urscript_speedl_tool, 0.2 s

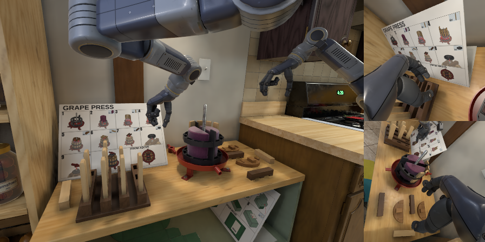R 387 40 719, 0 100 0, -99 0 13, 69, tips 15 4 124, 24 89 126, 6 88 125, -10 40 66, -21 39 59. L -80 169 658, -2 100 1, 91 2 -40, 26, tips 15 -26 124, 24 -67 125, 6 -67 125, -10 -41 65, -21 -39 59. Base. Camera 383, 1 23 97, 100 -4 0

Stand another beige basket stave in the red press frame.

speedl(in_tool([0.000, 0.000, 0.000, 0.00, 0.00, 0.00]), a=5) # right
rq_move(71) # right
set_thumb([0.000, 0.000, 0.000]) # right
set_index([0.000, 0.000, 0.000]) # right
set_middle([0.000, 0.000, 0.000]) # right
set_ring([0.000, 0.000, 0.000]) # right
set_little([0.000, 0.000, 0.000]) # right
speedl(in_tool([-0.207, -0.111, 0.018, 0.00, 0.00, -0.73]), a=5) # left
rq_move(185) # left
set_thumb([0.000, 0.000, 0.000]) # left
set_index([0.000, 0.000, 0.000]) # left
set_middle([0.000, 0.000, 0.000]) # left
set_ring([0.000, 0.000, 0.000]) # left
set_little([0.000, 0.000, 0.000]) # left
set_base([0.000, 0.000, 0.00])
